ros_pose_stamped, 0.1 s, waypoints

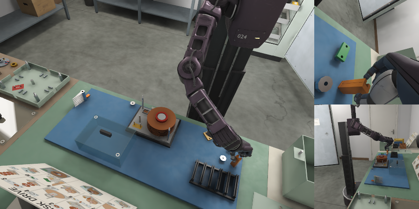R 513 5 74, 26 22 -94, -64 77 0, 18, tips 12 18 104, 13 61 106, 6 36 62, -9 34 55, -18 33 50. Base. Camera 937 -305 799, -67 -5 -74, -13 99 5
pose: {position: {x: 0.5130, y: 0.0053, z: 0.0743}, orientation: {x: -0.338, y: 0.925, z: 0.059, w: 0.164}}
gripper: {position: 0.0181}
thumb: {thumb_x: 0.0122, thumb_y: 0.0178, thumb_z: 0.1042}
index: {index_x: 0.0128, index_y: 0.0606, index_z: 0.1055}
middle: {middle_x: 0.0056, middle_y: 0.0364, middle_z: 0.0618}
ring: {ring_x: -0.0085, ring_y: 0.0339, ring_z: 0.0555}
little: {little_x: -0.0179, little_y: 0.0328, little_z: 0.0499}
base: {forward: 0.0000, left: 0.0000, turn_left: 0.000}

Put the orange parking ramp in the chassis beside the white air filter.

pose: {position: {x: 0.5129, y: 0.0058, z: 0.0738}, orientation: {x: -0.341, y: 0.924, z: 0.062, w: 0.164}}
gripper: {position: 0.0169}
thumb: {thumb_x: 0.0128, thumb_y: 0.0202, thumb_z: 0.1042}
index: {index_x: 0.0128, index_y: 0.0576, index_z: 0.1055}
middle: {middle_x: 0.0056, middle_y: 0.0364, middle_z: 0.0619}
ring: {ring_x: -0.0086, ring_y: 0.0341, ring_z: 0.0549}
little: {little_x: -0.0177, little_y: 0.0329, little_z: 0.0499}
base: {forward: 0.0000, left: 0.0002, turn_left: 0.001}
